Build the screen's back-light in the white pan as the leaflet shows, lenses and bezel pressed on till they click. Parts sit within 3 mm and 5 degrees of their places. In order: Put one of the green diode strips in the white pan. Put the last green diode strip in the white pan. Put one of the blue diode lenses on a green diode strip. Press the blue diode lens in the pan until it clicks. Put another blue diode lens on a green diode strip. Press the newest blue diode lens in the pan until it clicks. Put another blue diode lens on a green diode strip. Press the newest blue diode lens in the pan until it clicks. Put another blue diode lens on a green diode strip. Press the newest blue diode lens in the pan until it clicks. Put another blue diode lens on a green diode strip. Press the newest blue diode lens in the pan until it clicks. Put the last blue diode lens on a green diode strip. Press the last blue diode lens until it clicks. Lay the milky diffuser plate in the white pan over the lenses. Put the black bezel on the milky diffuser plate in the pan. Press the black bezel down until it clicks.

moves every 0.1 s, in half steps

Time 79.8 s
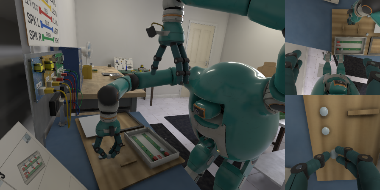C516 R472595374499600499586501552011t500486645i512513647m488515647e483540448 L516516367500600500451500587126t500575645i512426647m488426647e570481321

R591488532
R602496536
R604500536
R606500537
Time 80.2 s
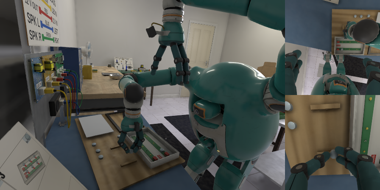C516 R494594382499600499586501552011t500487645i512513647m488515647e481541456 L516516367500600500451500587126t500575645i512426647m488426647e570482321

R594500533
R581500529
R564502522e501502498
R548504515
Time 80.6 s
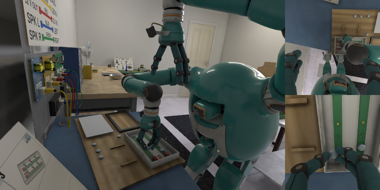C516 R510594388499600500586501552011t500487645i512513647m488515647e481543457 L516516367500600500451500587126t500575645i512426647m488426647e570482321

R529502509
hold
R502500501501500498500
hold
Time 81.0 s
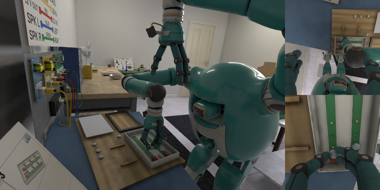C516 R512595389500600500586500552011t500487645i512513647m488515647e481543457 L516516367500600500451500587126t500575645i512426647m488426647e570482321

hold
R497516501
R495530503501502498500
R497532503
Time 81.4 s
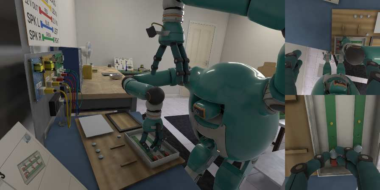C516 R512599389501600500586499551011t500487645i512513647m488515647e481545457 L516516367500600500451501587126t500575645i512426647m488426647e570482321

R497524501500500500500
R500518500
R500512500
R500508500
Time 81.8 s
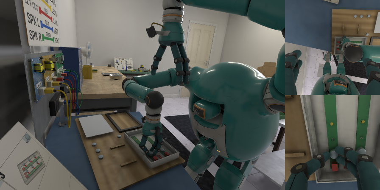C516 R512602389500600500586499551011t500487645i512513647m488515647e482547458 L516516367500600500451501587126t500575645i512426647m488426647e570482321

R500506500
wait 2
Rt500501500m500499500
Ri500499500m500499500
Rt500499500i500501500m500501500
Rt500498500i500503500m500502500
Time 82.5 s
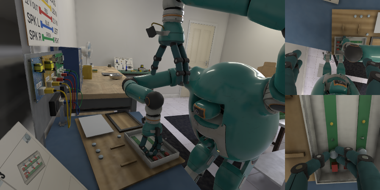C516 R512603389500600500586500551011t500486646i512513647m488515647e482548458 L516516367500600500451501587126t500575645i512426647m488426647e570482321

Rt500497500i500504500m500504500
Ri500503500m500503500
Rt500497500m500501500
Rm500499500
R500498500
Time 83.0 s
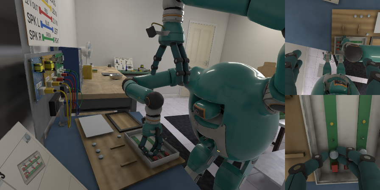C516 R512603389500600500586500551018t500482646i512517647m488518647e482548458 L516516367500600500451501587126t500575645i512426647m488426647e570482321

R500486500
R504474501
R518478510
R531492516
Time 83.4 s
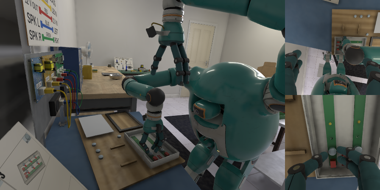C516 R513599390500600500586500551018t500482646i512517647m488517647e482546458 L516516367500600500451500587126t500575645i512426647m488426647e570482321

R523508513
R509516505
R500520500
R500524500
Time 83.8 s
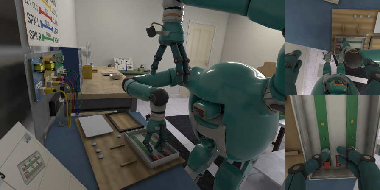C516 R516600391500600499586501551017t500483645i512517647m488517647e482547458 L516516367500600500451501587126t500575645i512426647m488426647e570481321

hold
R505520504
Rt500497502
hold
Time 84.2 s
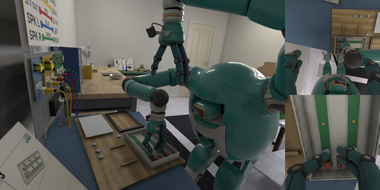C516 R516601391499600499586502551016t500484644i512517647m488517647e482547458 L516516367500600500451501587126t500575645i512426647m488426647e570482321

R503518503t500493503i500503500m500503500
R503506503
R501494503t500492503
R488478498t500493503
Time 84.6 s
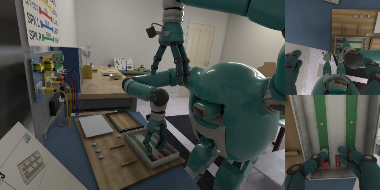C516 R516599392500600500586500551025t500478646i512520647m488520647e482547458 L516516367500600500451501587126t500575645i512426647m488426647e570482321

R471464493t500496501
R443470489t500501499
R417484485t500503498
R402496484
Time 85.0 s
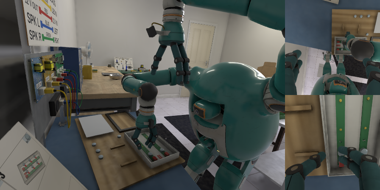C516 R502594389501600500586499551025t500478646i512520647m488520647e481543460 L516516367500600500451500587126t500575645i512426647m488426647e570482321

R398500483
R398500483499500502500
R397500483
R398502483
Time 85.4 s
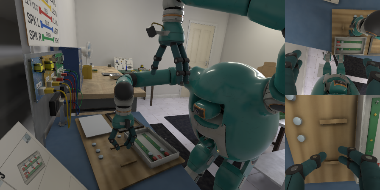C516 R480594385501600500586499551024t500479645i512520647m488520647e480541460 L516516367500600500451501587126t500575645i512426647m488426647e570482321

R403504483
R412508485
R430514489e503494476
R454522492
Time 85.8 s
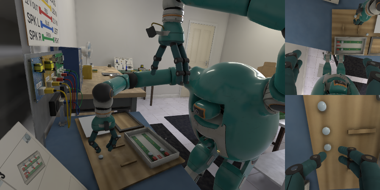C516 R464596382501600500586499551024t500479645i512520647m488520647e481540455 L516516367500600500451501587126t500575645i512426647m488426647e570482321

R475524494
R490518499
hold
R500500500
hold
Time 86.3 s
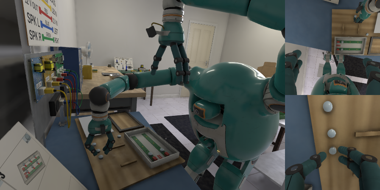C516 R460599382500600500586500551024t500479645i512520647m488520647e482541454 L516516367500600500451501587126t500575645i512426647m488426647e570482321

R500502500
R500510500
R500518500
R500520500502500501500
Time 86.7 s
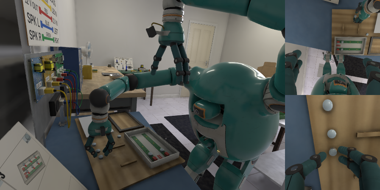C516 R460602382500600500586500551024t500479645i512520647m488520647e482542454 L516516367500600500451501587126t500575645i512426647m488426647e570482321

R500518500
R501514498
R500510500
hold
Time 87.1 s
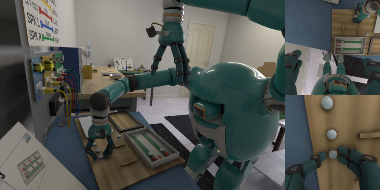C516 R460604382500600501586500551024t500478645i512520647m488520647e482543453 L516516367500600500451500587126t500575645i512426647m488426647e570482321

hold
Rt500505500i500495500m500495500
R500502500
Ri500495500
Rt500505500i500494500m500494500
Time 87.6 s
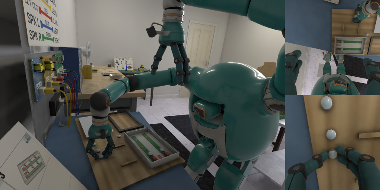C516 R461604382500600501586499551017t500483645i512516647m488519647e482543453 L516516367500600500451501587126t500575645i512426647m488426647e570482321

Rt500505500i500495500m500494499
Ri500494500m500493499
Rt500499500i500499499m500493499
Rt500501499i500498499m500499499
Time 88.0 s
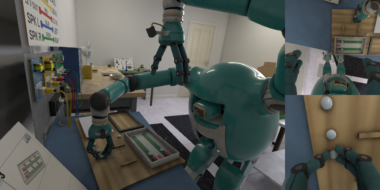C516 R460604382500600501586499551011t500486646i512513647m488514647e482543453 L516516367500600500451501587126t500575645i512426647m488426647e570482321

Ri500497499
hold
Rt500502500
Rm500499500
R500496500
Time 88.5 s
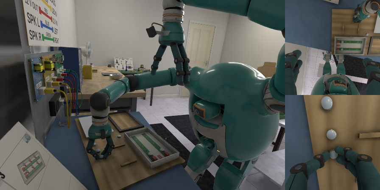C516 R460604382500600501586500551011t500486645i512512647m488515646e482543453 L516516367500600500451500587126t500575645i512426647m488426647e570482321

R500484500
R502470501
R510458503
R529460513
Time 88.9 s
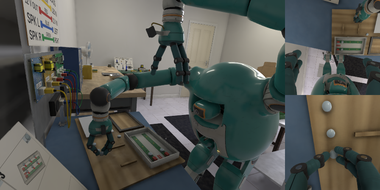C516 R461600382500600501586500551010t500486646i512512647m488515647e481541454 L516516367500600500451501587126t500575645i512426647m488426647e570482321

R554472527
R576484538m500499500
R585494543e493496550
R571498535t500505500i500495500m500495500
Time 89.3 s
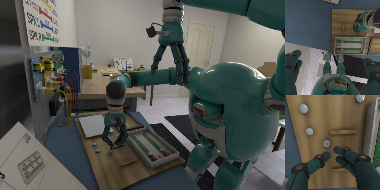C516 R476594389499600500586501551008t500487645i512510647m488514646e480539464 L516516367500600500451500587126t500575645i512426647m488426647e570482321

R536500518
Ri500495500m500495500
Rt500504500m500495500
R500500500500500500500i500498500m500495500
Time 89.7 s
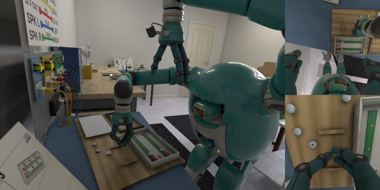C516 R480594392500600501586500551000t500492645i512505647m488509647e479539466 L516516367500600500451500587126t500575645i512426647m488426647e570482321

Rt500501500i500499500m500499500
Rt500501500i500498500m500500499
Rm500500499
hold
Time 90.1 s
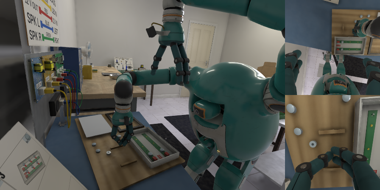C516 R481594392499600501586500551000t500494646i512504647m488507646e479539467 L516516367500600500451501587126t500575645i512426647m488426647e570482321

R490502497t500499500i500501500m500501501
R473508492t500491500i500509500m500509501
R456512486t500483500i500517500m500516501
R442516484t500482500i500520500m500517500
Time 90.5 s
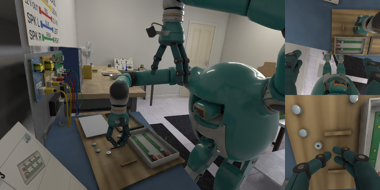C516 R475595390500600501586500551009t500486646i512511647m488513647e480540465 L516516367500600500451501587126t500575645i512426647m488426647e570482321

R442516484
R454514486498500499500
R471508491
hold
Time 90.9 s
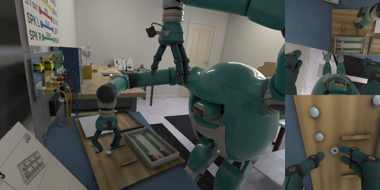C516 R465598387501600500586499551034t500474646i512525647m488525647e480541461 L516516367500600500451501587126t500575645i512426647m488426647e570482321

R498500499
hold
hold
R500510500
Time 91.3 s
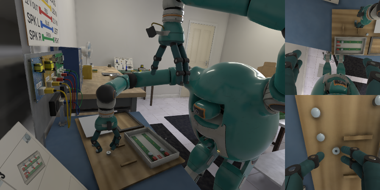C516 R465598387500600500586500551035t500474646i512526647m488525647e480541461 L516516367500600500451501587126t500575645i512426647m488426647e570482321

R501520498
R503524499
R500520500
R500514500
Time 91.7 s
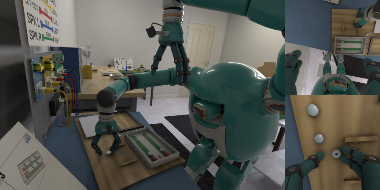C516 R465603387500600500586500551035t500474646i512526647m488525647e481543461 L516516367500600500451501587126t500575645i512426647m488426647e570482321

R498508499
R498504499
R496502499
R495500496
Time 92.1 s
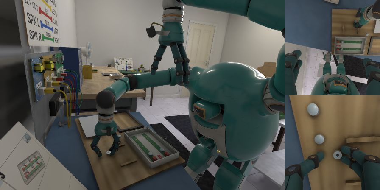C516 R465604387500600500586500551035t500474646i512526647m488525647e481544460 L516516367500600500451501587126t500575645i512426647m488426647e570482321

R493498496
R493496496
R493494496
R491492495
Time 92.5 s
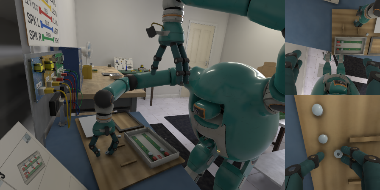C516 R463603386500600500586500551035t500474646i512526647m488525647e481543459 L516516367500600500451501587126t500575645i512426647m488426647e570482321

R490492493
R490492493
R491494495
R491496495
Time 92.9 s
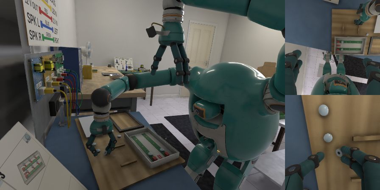C516 R461601384500600500586500551035t500474646i512526647m488525647e481542457 L516516367500600500451501587126t500575645i512426647m488426647e570482321

R489498495
R489500495
R488502492
R486502491
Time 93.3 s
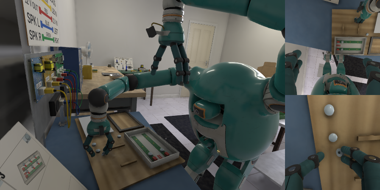C516 R458601383500600500586500551035t500474646i512526647m488526647e482542455 L516516367500600500451501587126t500575645i512426647m488426647e570482321

R486502491
R484502491502500501500
R484502491i500498499
R490496493
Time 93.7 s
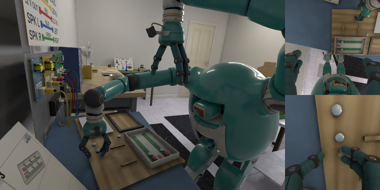C516 R455601381501600501586499551035t500474646i512526647m488526646e482542451 L516516367500600500451501587126t500575645i512426647m488426647e570482321

R498488499
R514486509
R525486514
R532492518
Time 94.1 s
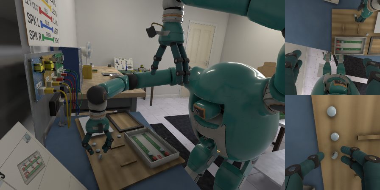C516 R459598383500600501586500551034t500474646i512525646m488526646e482541454 L516516367500600500451500587126t500575645i512426647m488426647e570482321

R532496518e492494531
R519500512
hold
R500500500
